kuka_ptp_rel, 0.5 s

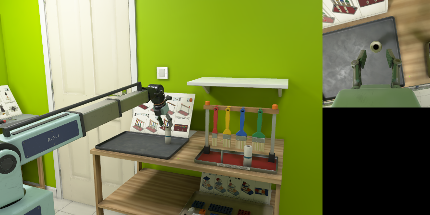R joints 10 97 195 195 0 -71 0, 977 -166 930, 42 -7 -90, -18 -98 0, 54. Torso joints 545. Base. Camera -462 -796 1337, 89 41 -19, 41 -91 -2

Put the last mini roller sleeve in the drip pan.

PTP_REL {A1 -0.01, A2 -2.28, A3 6.0, A4 6.0, A5 0.00, A6 2.31, A7 0.00}
